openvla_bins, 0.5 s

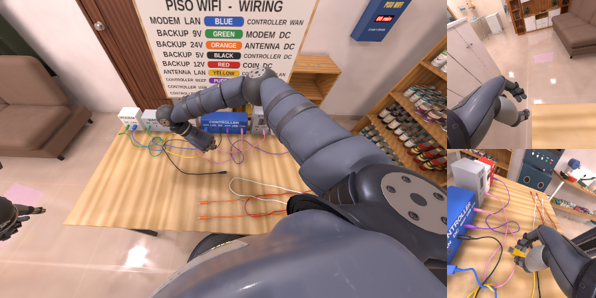R -69 -16 662, 9 39 92, 92 32 -22, 10, tips 15 34 125, 25 59 126, 8 59 125, -10 42 56, -22 41 51. L -549 184 426, -12 27 95, 94 -27 19, 22, tips 14 -28 124, 23 -65 125, 7 -66 125, -10 -40 66, -22 -39 59. Base. Head -26 54. Camera 628, 0 -58 -81

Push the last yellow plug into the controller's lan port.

135 107 147 135 94 78 0 128 128 128 128 128 128 128 128 128 128 128 128 128 128 128 128 128 128 128 128 128 60 128 128 128 128 128 128 128 128 128 128 128 128 128 128 128 128 128 128 128 128
